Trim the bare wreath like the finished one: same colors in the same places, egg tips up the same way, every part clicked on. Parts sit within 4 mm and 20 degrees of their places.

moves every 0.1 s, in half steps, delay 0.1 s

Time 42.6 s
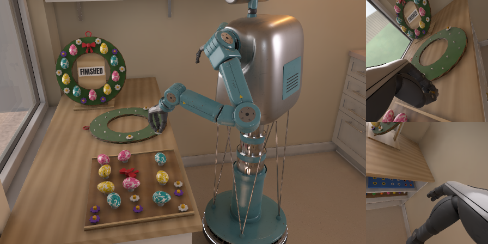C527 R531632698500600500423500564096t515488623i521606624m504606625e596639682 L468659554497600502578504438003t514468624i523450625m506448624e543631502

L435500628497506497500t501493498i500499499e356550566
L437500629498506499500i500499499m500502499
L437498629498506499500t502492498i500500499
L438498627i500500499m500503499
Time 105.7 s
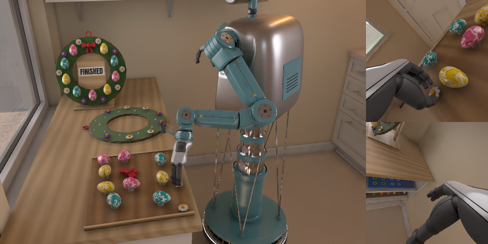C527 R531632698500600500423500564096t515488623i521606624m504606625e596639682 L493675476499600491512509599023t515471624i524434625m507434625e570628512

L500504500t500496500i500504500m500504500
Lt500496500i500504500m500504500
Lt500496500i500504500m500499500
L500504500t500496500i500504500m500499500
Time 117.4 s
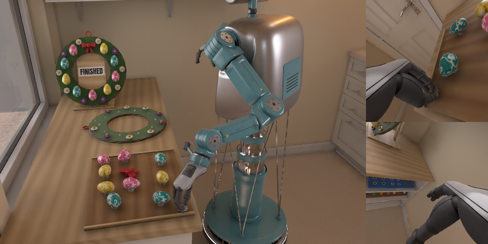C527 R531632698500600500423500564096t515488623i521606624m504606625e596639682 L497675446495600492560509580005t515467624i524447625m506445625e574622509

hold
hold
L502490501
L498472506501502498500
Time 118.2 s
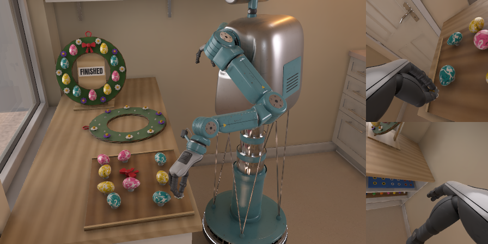C527 R531632698500600500423500564096t515488623i521606624m504606625e596639682 L491662455495600495565507576002t515465624i524448625m506447625e575619507

L421472616505524494500
L417490621504526495500
L418500624505526497500
L418500624505526497500
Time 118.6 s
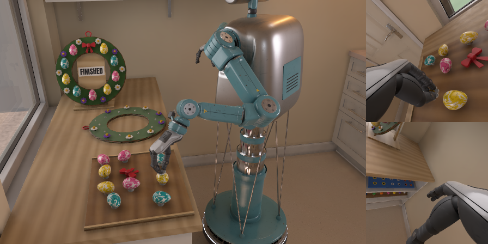C527 R531632698500600500423500564096t515488623i521606624m504606625e596639682 L474659479498600498577503563002t515465624i524448626m506447625e566623504

L419500622504526495500
L416500622503526497500
L418500624501526498500e402526490
L418500624503526500500e397522496
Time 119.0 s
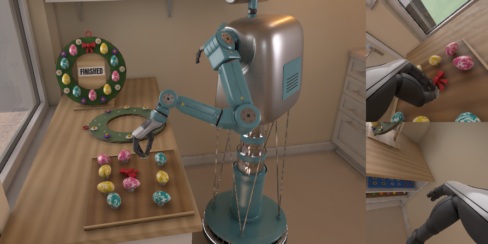C527 R531632698500600500423500564096t515488623i521606624m504606625e596639682 L457659505500600499588500548002t515465624i524448626m506447625e548629501

L419500622503526500500
L419500622500526500500
L419500622500526500500
L418498624502526501500t499494498
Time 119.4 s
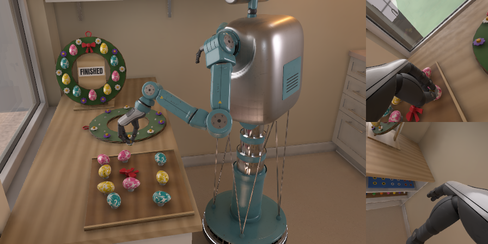C527 R531632698500600500423500564096t515488623i521606624m504606625e596639682 L438659533501600499596500529002t515465624i524448626m506447625e524633504

L419498625502526501500
L420500623502526501500
L419500622502526501500
L418500624503526500500
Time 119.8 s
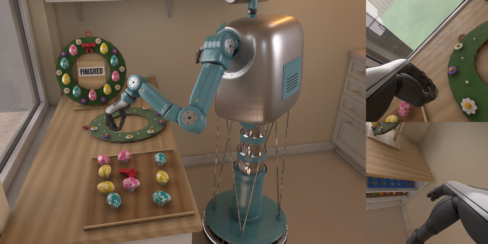C527 R531632698500600500423500564096t515488623i521606624m504606625e596639682 L423659555500600499599500513002t514465624i524449626m506446625e501633515

L418500627503526500500
L418500627502526501500
L419502625502526501500
L421502626503526500500
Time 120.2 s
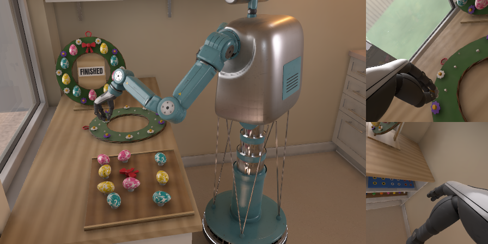C527 R531632698500600500423500564096t515488623i521606624m504606625e596639682 L405659581501600499600499495002t514465624i524449626m506446625e484629534

L422502625504526501500
L427504618503526503500
L443516595502522501500
L460530568502514501500
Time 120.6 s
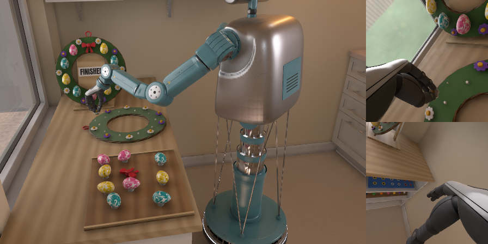C527 R531632698500600500423500564096t515488623i521606624m504606625e596639682 L390660603501600499598499478002t514465624i524449626m506446625e473620556

L478538539503508503500t501494499
L492536519
L502524507
hold
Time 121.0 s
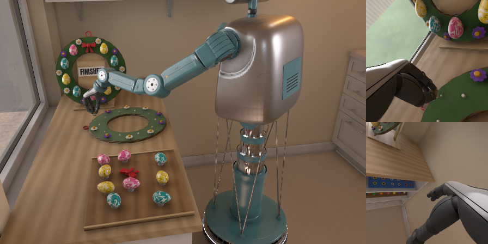C527 R531632698500600500423500564096t515488623i521606624m504606625e596639682 L387666608500600500597500475002t514465624i524449626m506446625e472618562

L502504501
hold
hold
L499510502
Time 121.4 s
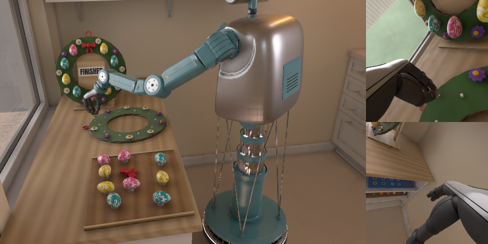C527 R531632698500600500423500564096t515488623i521606624m504606625e596639682 L387666608499600500597501475002t514465624i524449626m506446625e472618562

L497520503
L497524503
L500522503
L500518500
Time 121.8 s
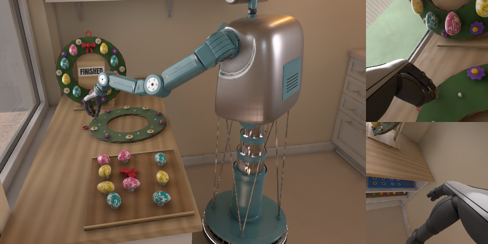C527 R531632698500600500423500564096t515488623i521606624m504606625e596639682 L387671609500600500597500475002t514465624i524449626m506446625e472618564

L500516500
L500514500
L500514500
L500516500
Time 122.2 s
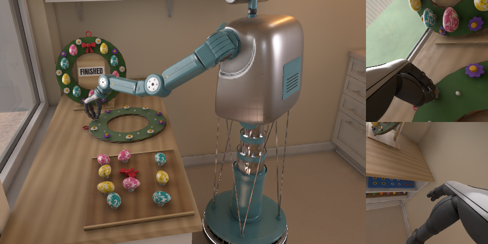C527 R531632698500600500423500564096t515488623i521606624m504606625e596639682 L387673609499600500597501475002t514465624i524449625m506447625e472618564

L500520500
L500520500
hold
L501512498
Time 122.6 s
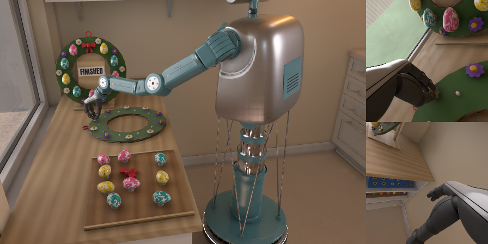C527 R531632698500600500423500564096t515488623i521606624m504606625e596639682 L387673609499600501597501475002t514465624i524449625m506447625e472617565

L503506497
L503500497
L503498497
L501496498t502493498i498505498m500505498
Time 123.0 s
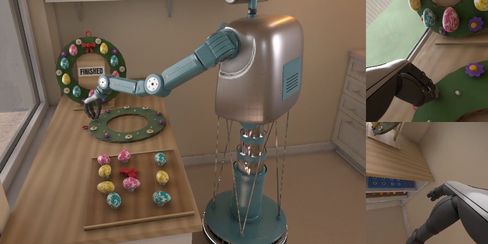C527 R531632698500600500423500564096t515488623i521606624m504606625e596639682 L387673609500600500597500475002t515464624i524448626m506446626e472618565

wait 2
L501500498t500497499i499503499m500503499
L501504498t499500500i501500500m499500500
Lt500501500i500499500m500499500
L501500498t500502500i500498500m500498500
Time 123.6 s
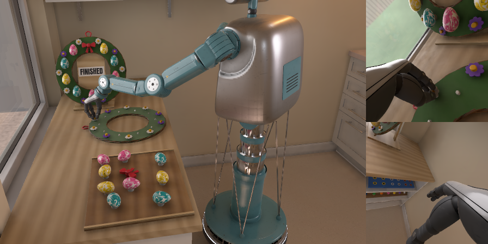C527 R531632698500600500423500564096t515488623i521606624m504606625e596639682 L387673609499600500597501475004t514465624i525447626m506445626e472618565

L501488498t500502500i500498500m500497500
L502470494t500503500i500497500m500497500
L510452475500494500500t500508500i501488499m500491499
L523446452500486500500t501513500i499487499m500486499
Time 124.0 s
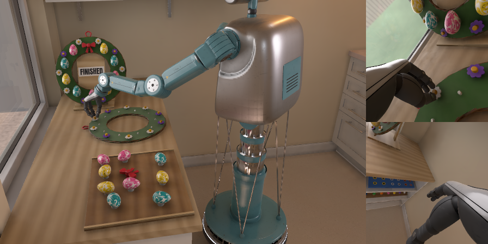C527 R531632698500600500423500564096t515488623i521606624m504606625e596639682 L388668607499600500597501476012t514469624i525442626m506440626e473619561

L539458421501476498500t501514500i499484500m500485500
L552474395501470498500t500509500i499489500m500490500
L561490377498466499500t500503500e543536390
L563496371498464499500
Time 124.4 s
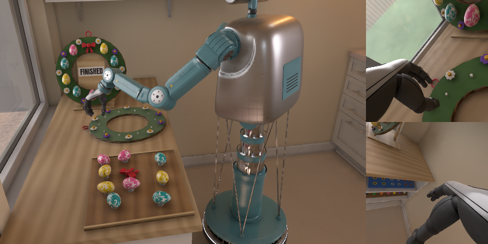C527 R531632698500600500423500564096t515488623i521606624m504606625e596639682 L398661587499600500600501496040t515481624i524426625m506426625e480628542

L565500370500464497500
L565502370500462497500
L565502370498462499500
L563500368498462499500
